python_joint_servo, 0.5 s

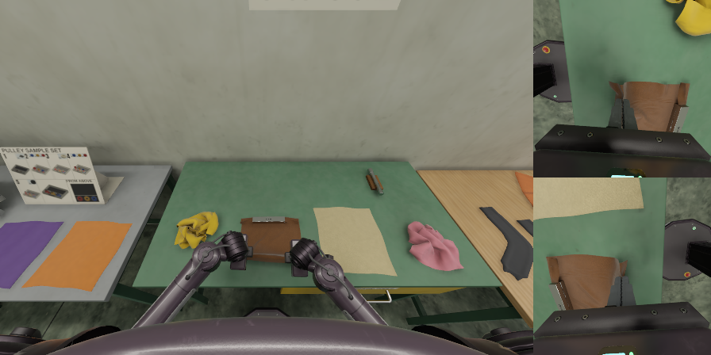R joints -16 20 -30 114 -7 -80 -46, 339 -107 935, 20 0 -98, -98 1 -20, 1. L joints -9 18 -29 109 -33 -80 -25, 359 90 935, 20 -1 -98, 98 -2 20, 2. Torso joints 944. Base. Head 0 49. Camera 130 -1 1653, 66 0 -75, 0 -100 0
right.servo_j([-0.286, 0.349, -0.531, 1.982, -0.131, -1.391, -0.803])
right.gripper.move(0.001)
left.servo_j([-0.159, 0.321, -0.507, 1.899, -0.573, -1.396, -0.436])
left.gripper.move(0.002)
torso.move(0.944)
base.move(0.000, 0.000, 0.000)
head.move(-0.002, 0.849)

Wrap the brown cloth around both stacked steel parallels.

right.servo_j([-0.150, 0.468, -0.632, 2.039, -0.058, -1.348, -0.728])
left.servo_j([-0.020, 0.468, -0.649, 1.975, -0.462, -1.339, -0.358])
left.gripper.move(0.003)
head.move(-0.004, 0.847)
